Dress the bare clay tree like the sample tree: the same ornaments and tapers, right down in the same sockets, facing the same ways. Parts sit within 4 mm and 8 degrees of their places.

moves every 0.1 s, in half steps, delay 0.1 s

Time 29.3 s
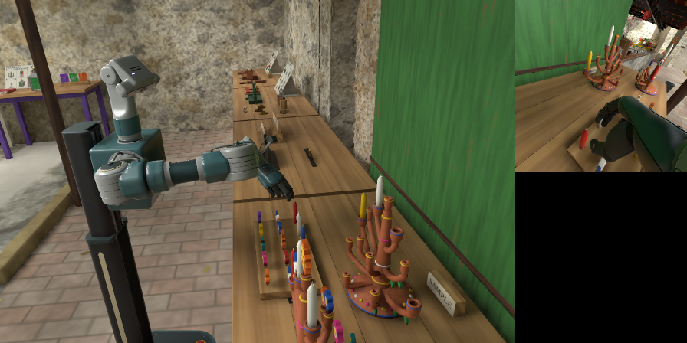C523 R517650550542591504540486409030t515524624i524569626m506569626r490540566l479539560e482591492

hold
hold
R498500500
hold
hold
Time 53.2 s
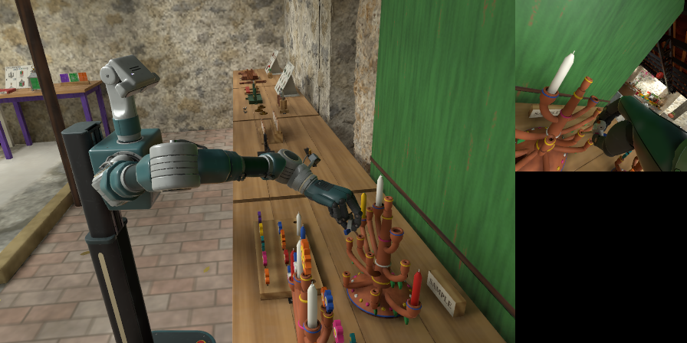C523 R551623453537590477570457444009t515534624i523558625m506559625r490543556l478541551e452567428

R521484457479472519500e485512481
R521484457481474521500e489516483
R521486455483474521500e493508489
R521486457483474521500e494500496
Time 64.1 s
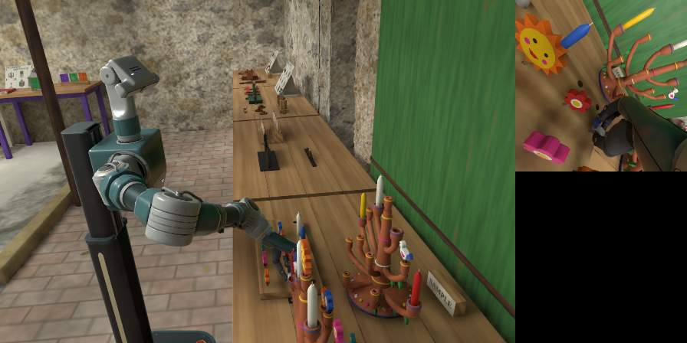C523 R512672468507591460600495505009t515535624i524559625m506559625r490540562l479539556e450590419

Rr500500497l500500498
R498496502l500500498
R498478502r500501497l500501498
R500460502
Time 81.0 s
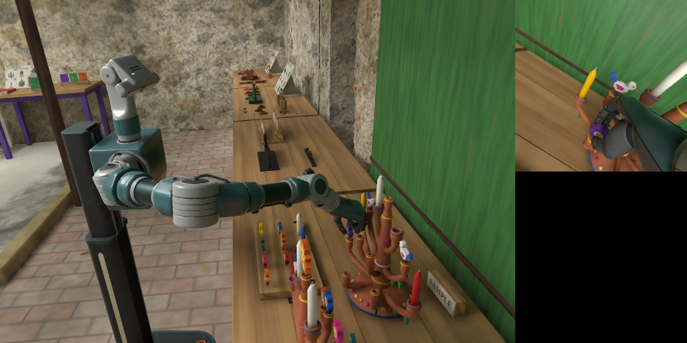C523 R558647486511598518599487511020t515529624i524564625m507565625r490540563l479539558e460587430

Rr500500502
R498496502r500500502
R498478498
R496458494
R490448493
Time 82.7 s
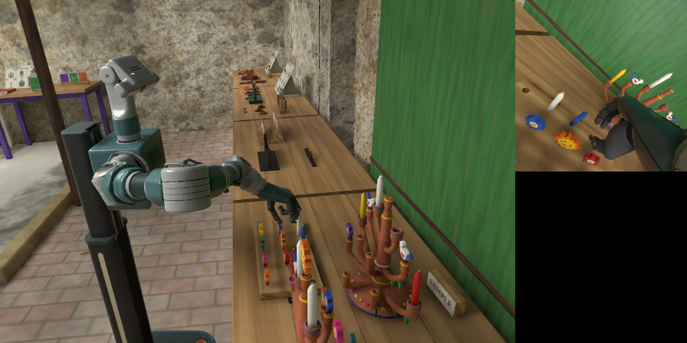C523 R510647504517598490598483507021t515528624i524565625m507565625r490540566l479539560e457578429

R409538542482506499500
R436542526
R465538512494500502500
R484526503
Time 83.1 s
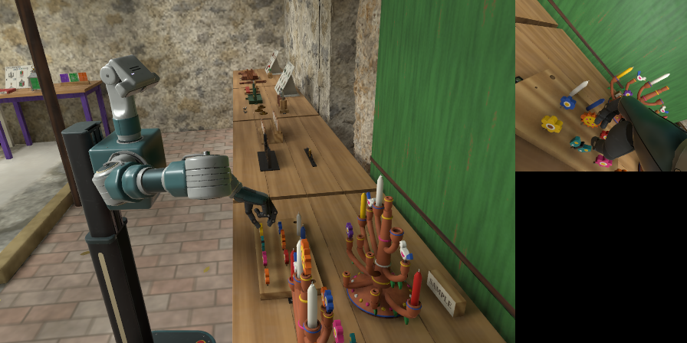C523 R494654510519596481598482506021t515528624i524565625m507565625r490540566l479539560e467579441

hold
R496504504
hold
R498500502
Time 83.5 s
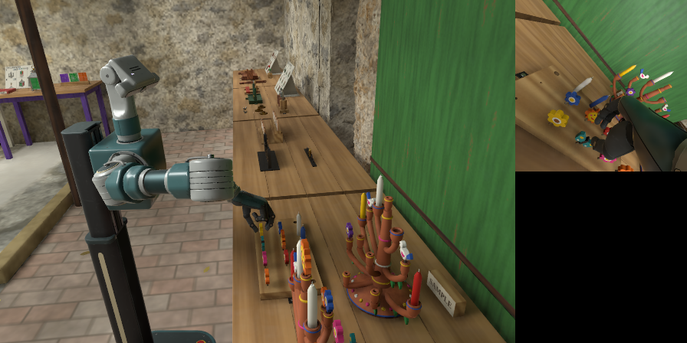C523 R493656510518596480598483506021t515528624i524565625m507565625r490540566l479539560e469581443

hold
R498502500
R498518498
R496536494
R497546492
R499548492t500502500i500498500m499498500
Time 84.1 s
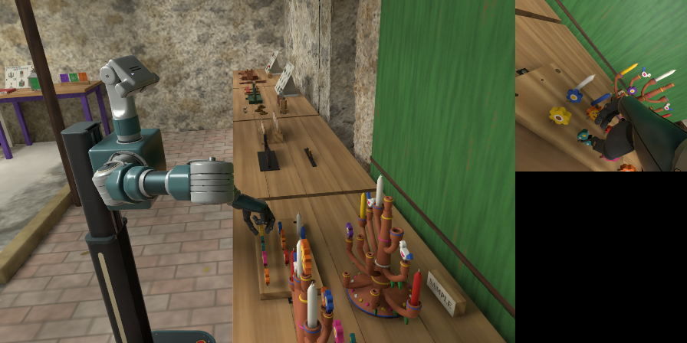C523 R493660510518596480598483506021t515528624i524565625m507565625r490540566l479539560e469583442

R499544492t500504499i499499500m499498499
R498534494t500502500i500499500m500499500
R498518498t500504499i500498499m500498499l500500499
R498506500t501509498i499496499m500495499r500500497l500500497
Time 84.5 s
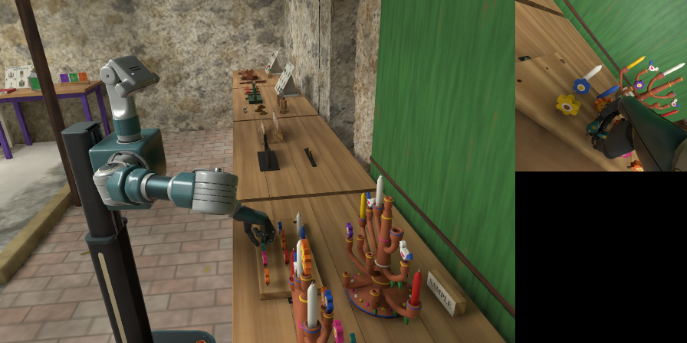C523 R493669508518596480598483506017t515531624i524564625m506563625r490540566l479539560e470589442

Rt500501500i499500500m500499500r500501500l501500500
Rt500503499i500499500m500499499r500501499l501500499
Rt500508498i500496499m500496499r500501498l500501498
Rt501512496i500493498m500494498r500500497l500500497
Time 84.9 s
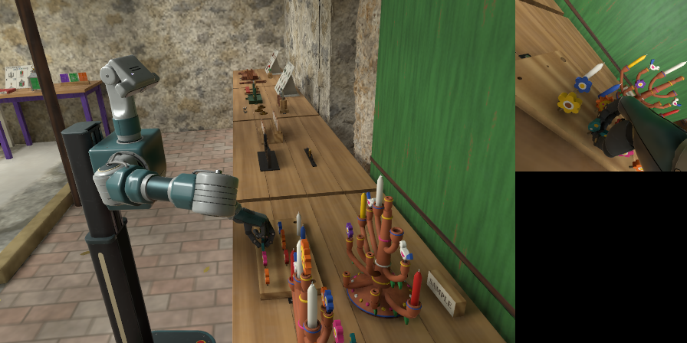C523 R493670507518596480598483506011t515535623i523562625m506561624r490541565l479539559e470590442

Rr500500497l501500498
Rm500494498r500500497l501501498
Rl500501498
Ri499495499m499494498r500500497l500500498
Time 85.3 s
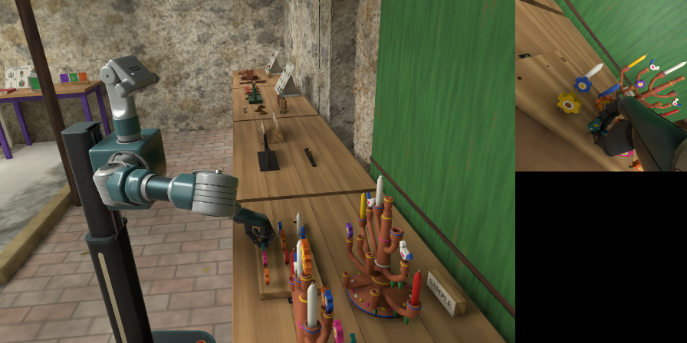C523 R493670507518596480598483506006t516538623i524559624m507559624r490541561l479540555e470590442

R498496504t501510497i499494499l500500498
R498478504r500501497l500501498
R498458502
R498444502t501512496i499494498m500494498l500501498
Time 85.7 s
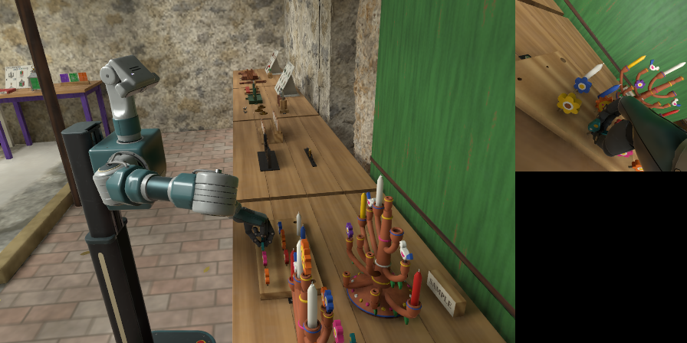C523 R493668507518596480598483506006t516538623i524559625m506558624r490541558l479541552e470589442

R500438502r499501499
R506424496
R517416485
R541434463
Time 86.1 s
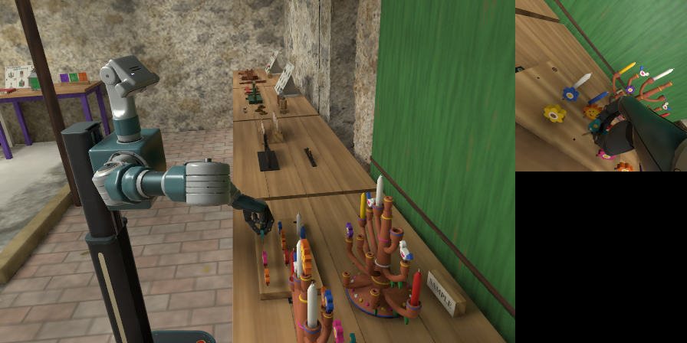C523 R493656507518596480598483506006t516538623i524559625m506558625r490542556l478542551e466580439

R564462440498502502500
R577484427
R579492427e453504451
R579498427e460506461
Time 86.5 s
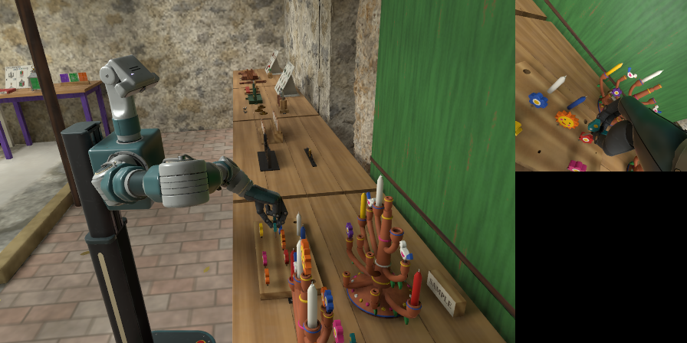C523 R505646496517596479599484505006t516538623i524559625m506558625r490542556l478542551e455576428

R579498427498500498500
R579498427
R579498427498502500500
R577498427
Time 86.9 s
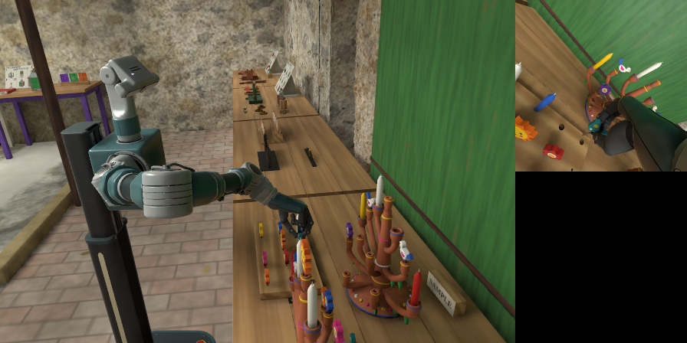C523 R522646480517596479599484506006t516538623i524559625m506558625r490542556l478542551e449577421

R577498429
R577500431
R574502437
R561504456498502500500e517502513
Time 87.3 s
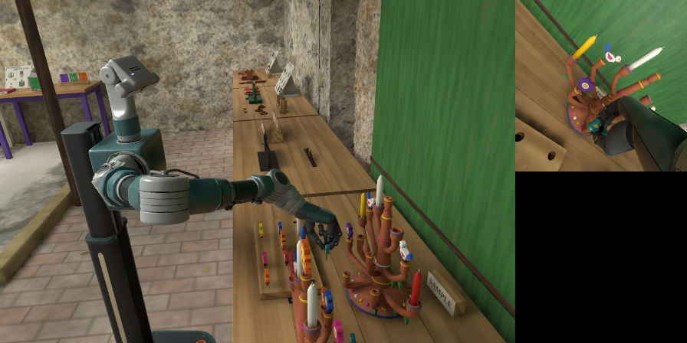C523 R539646465516596478599485505006t516538623i524559625m506558625r490542556l478542551e448579420

R542504477e519500515
R522500493498500498500e513502511
R508500499
hold
